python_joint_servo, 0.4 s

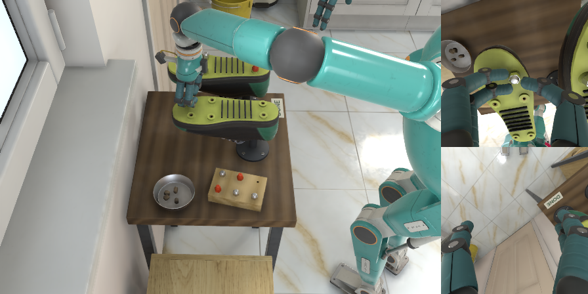R joints 115 44 -64 104 103 -100 -2, 420 -17 260, 0 0 -100, 0 100 0, 126, tips 0 -75 146, 12 74 147, -12 74 147. L joints -53 143 56 68 -57 73 -58, 548 417 166, 0 0 -100, 38 -93 0, 13, tips 0 17 130, 12 -16 132, -12 -9 129. Torso joints 425. Base. Camera -38 994 971, 41 -48 -77, -76 -65 1
right.servo_j([2.013, 0.763, -1.125, 1.816, 1.802, -1.737, -0.039])
right.gripper.move(0.126)
right.move_thumb(0.000, -0.075, 0.146)
right.move_index(0.012, 0.074, 0.147)
right.move_middle(-0.012, 0.074, 0.147)
left.servo_j([-0.925, 2.495, 0.986, 1.185, -0.991, 1.269, -1.006])
left.gripper.move(0.013)
left.move_thumb(0.000, 0.017, 0.130)
left.move_index(0.012, -0.016, 0.132)
left.move_middle(-0.012, -0.009, 0.129)
torso.move(0.425)
base.move(0.000, 0.000, 0.000)

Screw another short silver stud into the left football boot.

right.servo_j([2.014, 0.761, -1.126, 1.815, 1.802, -1.737, -0.038])
left.servo_j([-0.773, 2.339, 0.927, 1.389, -1.051, 1.303, -0.802])
left.gripper.move(0.015)
left.move_index(0.012, -0.015, 0.131)
left.move_middle(-0.012, -0.015, 0.130)
